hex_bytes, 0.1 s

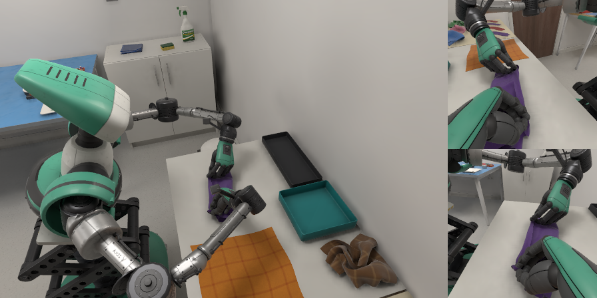R -76 763 617, -53 84 -5, -4 3 100, 0, tips 15 45 122, 21 55 125, 4 55 124, -13 51 122, -27 53 109. L -95 763 805, -53 85 -5, -21 -7 98, 0, tips 15 -49 120, 22 -57 126, 4 -52 123, -13 -51 122, -27 -52 110. Base. Camera 802, -3 63 78, 100 5 0

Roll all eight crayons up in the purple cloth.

7FE7FA80380A7F6808FFF800800800800800800800800800800800800800800800805800802800800800FFF800800800800800800800800800800800800800800800800800800
